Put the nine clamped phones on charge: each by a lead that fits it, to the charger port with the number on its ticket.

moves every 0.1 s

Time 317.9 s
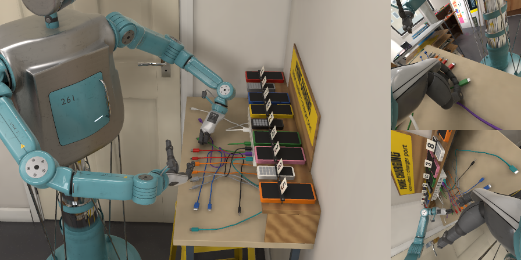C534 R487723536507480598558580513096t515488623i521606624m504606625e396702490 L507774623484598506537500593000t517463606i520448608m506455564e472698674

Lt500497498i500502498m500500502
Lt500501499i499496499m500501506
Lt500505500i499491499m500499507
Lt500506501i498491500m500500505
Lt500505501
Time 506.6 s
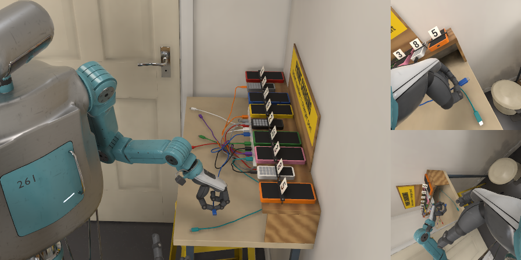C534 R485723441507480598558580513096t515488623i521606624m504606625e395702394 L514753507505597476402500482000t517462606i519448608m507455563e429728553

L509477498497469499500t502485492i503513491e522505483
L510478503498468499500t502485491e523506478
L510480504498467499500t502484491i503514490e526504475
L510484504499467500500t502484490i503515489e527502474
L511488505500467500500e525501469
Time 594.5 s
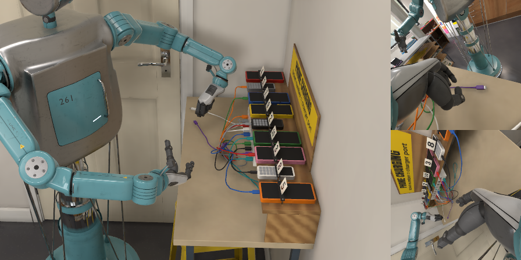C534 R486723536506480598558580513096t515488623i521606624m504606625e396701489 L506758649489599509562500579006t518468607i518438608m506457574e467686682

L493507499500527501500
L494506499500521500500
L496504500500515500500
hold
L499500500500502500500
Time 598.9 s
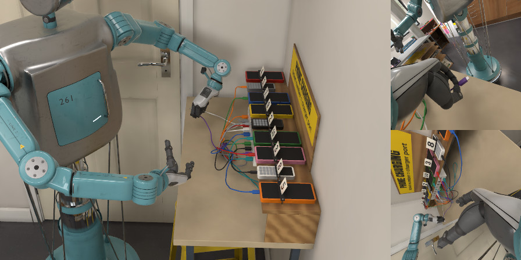C534 R486723536506479598558580513096t515488623i521606624m504606625e396701489 L500761650487599509556500583000t517462606i519448608m506455563e462687685

L504484495500468501500t503483490i503516489e475500511
L504484495500468500500t504482489i504516488e473502510
L505485495500467500500e472502509
L506486495500467501500i504517487
L507487494499468501500e472511502
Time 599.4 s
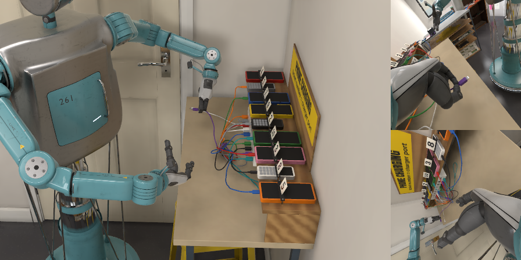C534 R486723536506479598558580513096t515488623i521606624m504606625e396701489 L503752646483598499493500600000t517462606i519448608m506455562e448687689

L508488493499468500500e471517498
L510489493499468500500
L510489493499468501500
L509489493499468501500e477514494
L509489493499468500500e477517491
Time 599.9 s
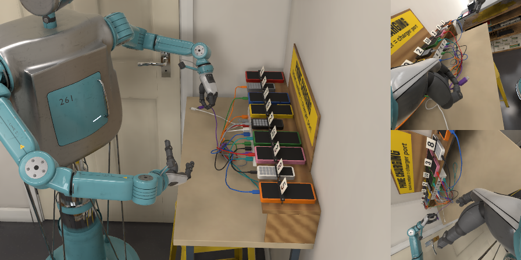C534 R486723536506480598558580513096t515488623i521606624m504606625e396701489 L508746642485598488439500579000t517462606i519448608m506455562e434694688

L509489493499467500500e481513493
L509489493500467501500e486509495
L509489493500467501500
L510489492499468500500
L509490492499468500500
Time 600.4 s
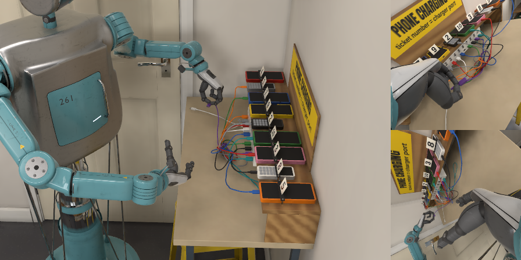C534 R486723536506480598558580513096t515488623i521606624m504606625e396701489 L513740638494598481405500531000t517462606i519448608m506455562e428701684

L509489493499467500500
L509491493499467500500
L510494492499468500500
L510497492499468499500
L510500493499467498500
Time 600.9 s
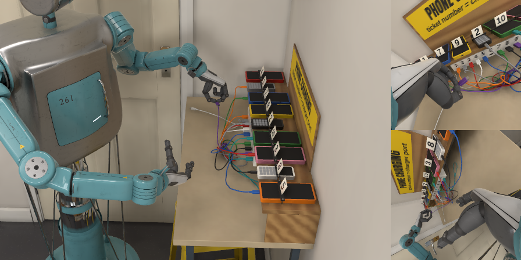C534 R486723536506480598558580513096t515488623i521606624m504606625e396701489 L519736634507598479404500472000t517462606i519448608m506455562e432713673

L510502493498467498500
L510503492498468498500
L510503492498468498500
L510503492499468498500
L510503492499468498500
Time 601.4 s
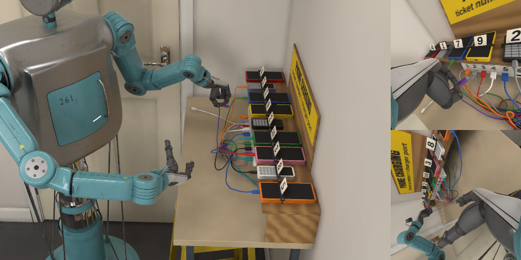C534 R486723536506480598558580513096t515488623i521606624m504606625e396701489 L525737631522596484437501423000t517462606i519448609m506455562e443724654

L510503491498468498500
L511504492498469498500
L514504493499470499500e520506445
L515505494500474499500e517503445
L515506495500480500500
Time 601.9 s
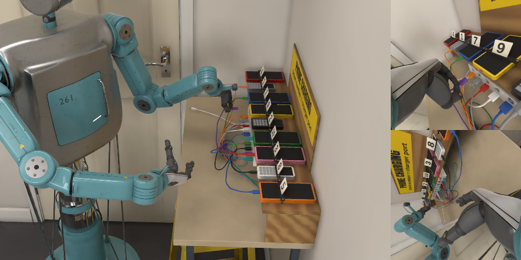C534 R486723536506480598558580513096t515488623i521606624m504606625e396701489 L532739627531595496487500401000t517462606i519448609m506455562e454728629

L512505499500488500500
L506503500
hold
hold
hold
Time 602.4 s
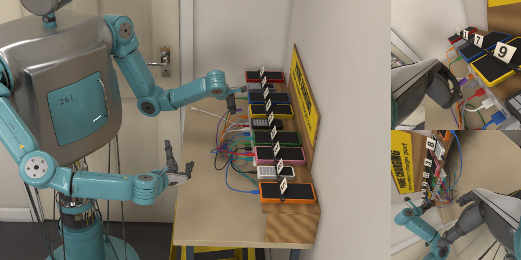C534 R486723536506480598558580513096t515488623i521606624m504606625e396701489 L535740627531595499498500400000t517462606i519448609m506455562e458727624

hold
hold
hold
L502499500503499503500
L504499500507499507500e511496485
L506498499509499510500e513494475
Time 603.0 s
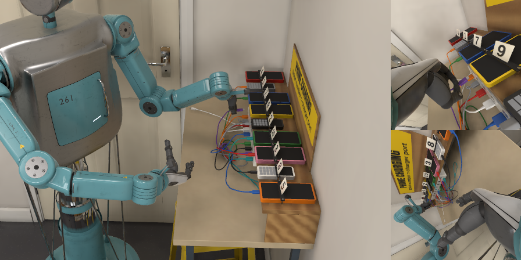C534 R486723536506480598558580513096t515488623i521606624m504606625e396701489 L536740627524597505498506400000t517462606i519448609m506455562e460727622

L506498498509499511500e513493473
L506497498510499511500e514491477
L505498499509500510500e512491482
L507498499505500506500e510493489
L507500500502500502500
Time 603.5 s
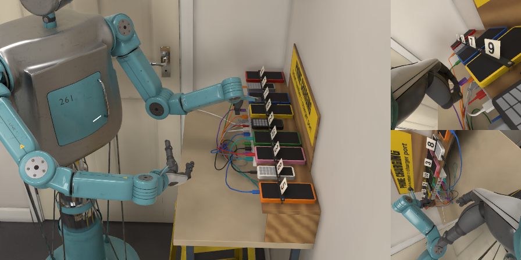C534 R486723536506479598558580513096t515488623i521606624m504606625e396701489 L538739627508598518497518402000t517462606i519448609m506455562e467722611

L505500500
hold
L500500500
hold
hold
L500500500497503497500
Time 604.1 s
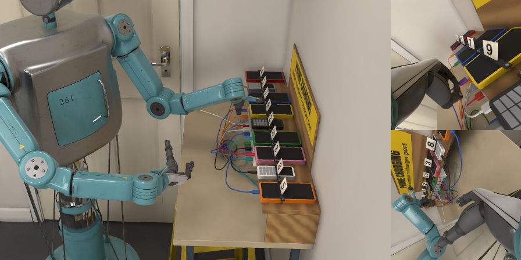C534 R486723536506480598558580513096t515488623i521606624m504606625e396701489 L539739627509598518497518402000t517462606i519448609m506455562e468722611

L501500499495505495500
L503500500496504496500
L505500500
L505499500
hold
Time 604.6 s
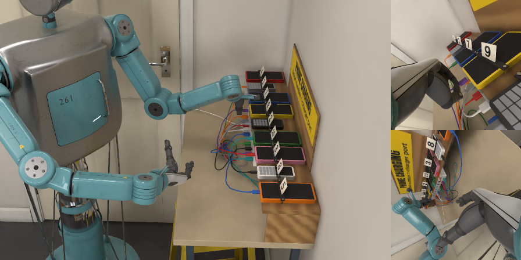C534 R486723536506479598558580513096t515488623i521606624m504606625e396701489 L540740627514598513493514401000t517462606i519448609m506455562e466723612

hold
L505499499500499500500t503484490i504515489
L507499499500498500500t503485491i503514490
L508499499500498499500t503486492i503513491
L509499499500498499500t503487493i503512492
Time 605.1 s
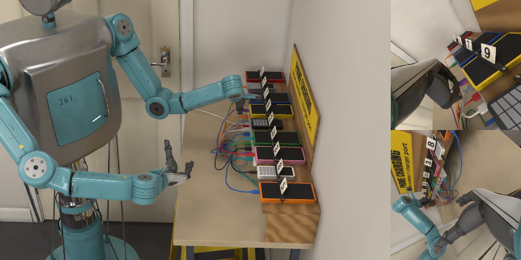C534 R486723536506480598558580513096t515488623i521606624m504606625e396701489 L541739627514598513496514401000t516462607i519448609m506455562e467722611

L510500499t503488493
L509500499
Lt503489494i502511493
hold
L505500499
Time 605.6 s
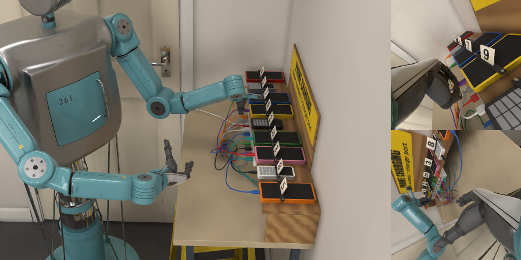C534 R486723536506480598558580513096t515488623i521606624m504606625e396701489 L542739626513598513497514401000t516462607i520448609m506455562e468721611

L504500499
L504500499
L504500499
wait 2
Lt503491495i501509494m500500501
Lt502497497i500502496m500501505
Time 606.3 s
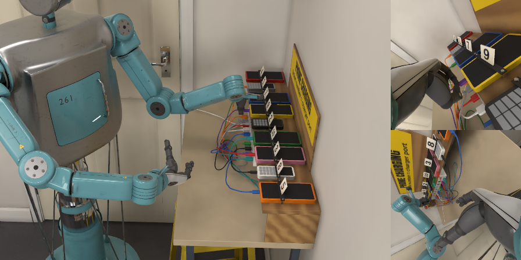C534 R486723536506480598558580513096t515488623i521606624m504606625e396701489 L542739626514598513497514401000t516462607i520448609m506455563e468722611

Lt502504499i499493498m500501506
Lt502507500i499490499m500501510
Lt501508501i499490500
Lt501507502i499492501
Lt500502500i499498500m500500502
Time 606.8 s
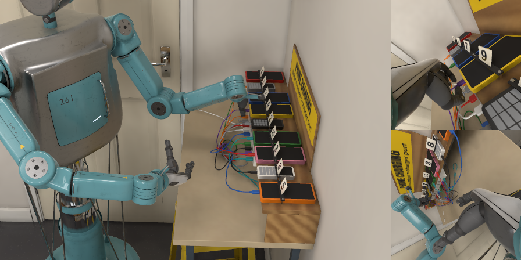C534 R486723536506480598558580513096t515488623i521606624m504606625e396701489 L543739626514598513496514401008t518470607i518436608m506456574e468721611

Lt500499500
L495496500499501498500i500502500
L488489501498502495500
L479486501495504493500
L470486501491507492500
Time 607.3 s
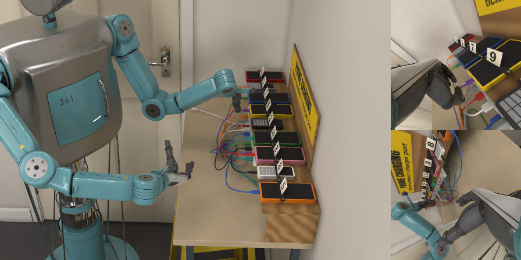C534 R486723536506479598558580513096t515488623i521606624m504606625e396701489 L537735626522597507492509401006t518468606i518438608m506457574e463724612

L469488502491508492500
L474490502492507494500
L484494501495505496500
L493497500
hold
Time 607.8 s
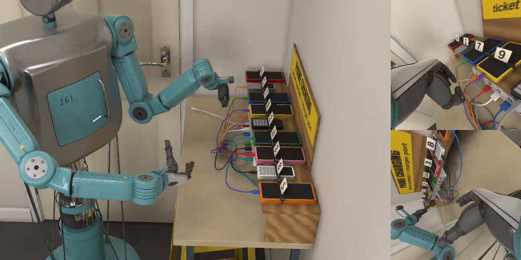C534 R486723536506479598558580513096t515488623i521606624m504606625e396701489 L528731626531595495483500401006t518468606i518438608m506457574e451729615

hold
hold
L495505510500501501500
L489510520500501502500e487504517
L482515530501502504500
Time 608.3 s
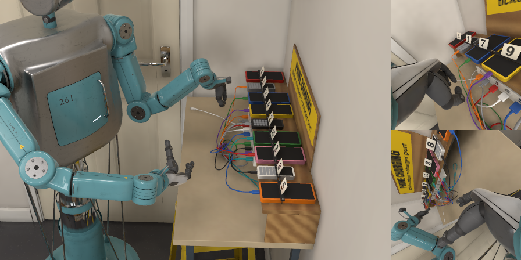C534 R486723536506480598558580513096t515488623i521606624m504606625e396701489 L524734631529596495482500402006t518468606i518438608m506457574e448730618

L478517537501503504500
L475520542501504505500
L473521545501504505500
L472522546501504505500e463500529
L472522546501504505500e463497528
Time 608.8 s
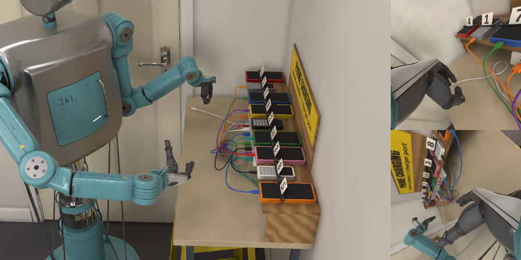C534 R486723536506479598558580513096t515488623i521606624m504606625e396701489 L510745654519598495475500403006t518468606i518438608m506457574e431732631

L472522545502504505500e463494525
L471521545502503505500e463491522
L470521545502503505500e464488523
L472521544502504504500e464483532
L475519540502503504500e469482530
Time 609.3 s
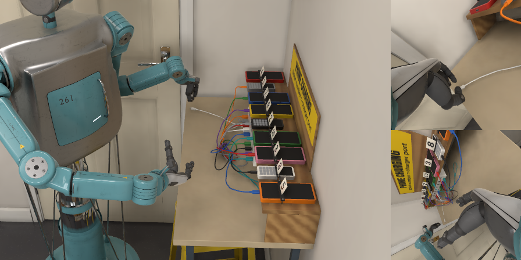C534 R486723536506479598558580513096t515488623i521606624m504606625e396701489 L494756678510599497468500405006t518468606i518438608m506457574e412726645

L478516535501503504500e477485520
L483512526e484490510
L488509517501501502500e489494506
L494504509
hold
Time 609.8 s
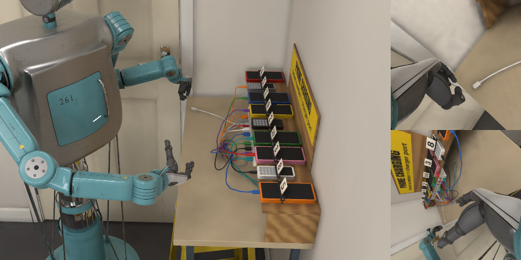C534 R486723536506479598558580513096t515488623i521606624m504606625e396701489 L487761688506600498466500406006t518468606i518438608m506457574e404721651

L500500500
hold
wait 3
L507505497
L513510495500501500500
L519513493
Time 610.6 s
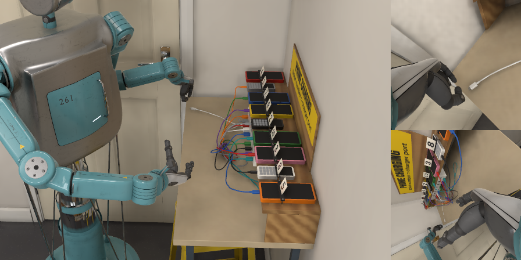C534 R486723536506480598558580513096t515488623i521606624m504606625e396701489 L490763687506600498466500406006t518468606i518438608m506457574e406722651

L521515492
L521517492
L519518493
L511519496
L504517499
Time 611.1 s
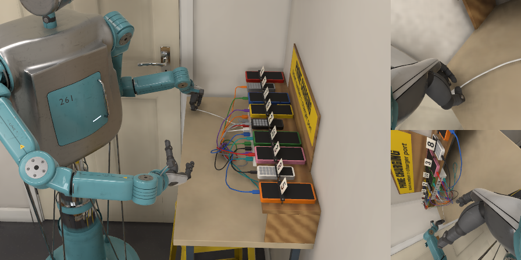C534 R486723536506480598558580513096t515488623i521606624m504606625e396701489 L499772684506600498465500406006t518468606i518438608m506457574e415726648

L500510500
L500503499500501499500
hold
hold
hold
Lt500497500i501505500
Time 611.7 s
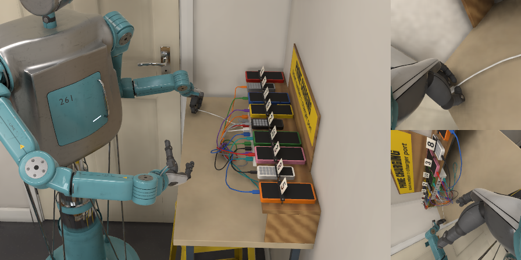C534 R486723536506479598558580513096t515488623i521606624m504606625e396701489 L500775683507600498465500407005t518468606i518438608m506457574e415726648

hold
hold
Lt500497500i500505500
hold
Li500504500
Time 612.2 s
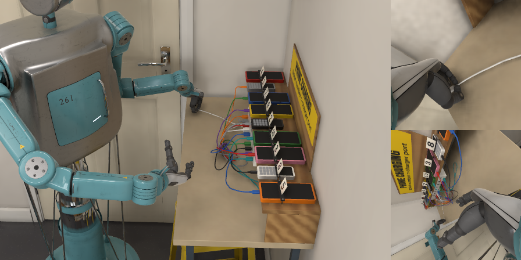C534 R486723536506479598558580513096t515488623i521606624m504606625e396701489 L499775683507600498465500407000t518464606i519445607m506457574e415726648

Lt500498500i501504500
Lt500498500
Lt500501500i500501500
Lt500497498i500503498m500500499
Li500504498m500500497
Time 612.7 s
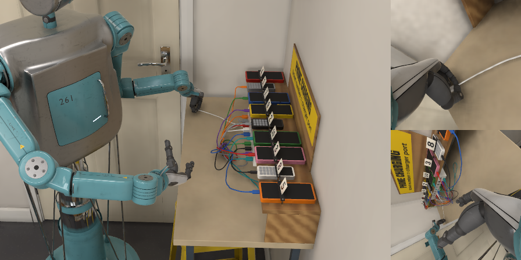C534 R486723536506479598558580513096t515488623i521606624m504606625e396701489 L499775683507600498465500406000t518463606i519447607m506457574e415726648

hold
Lm500500497
Lm500500497
hold
L500500499
L500494496500497500500
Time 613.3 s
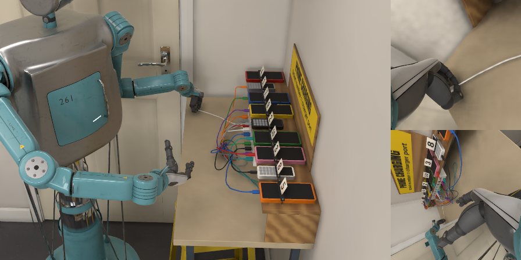C534 R486723536506479598558580513096t515488623i521606624m504606625e396701489 L499775683507600498465500406000t518463606i519448607m507457569e415726648

L500488491500494500500e504502496
L500488483500490500500e506503495
L499493477500487500500e509504493
L499499474500485501500e510505492
L498503475500485501500e511504494
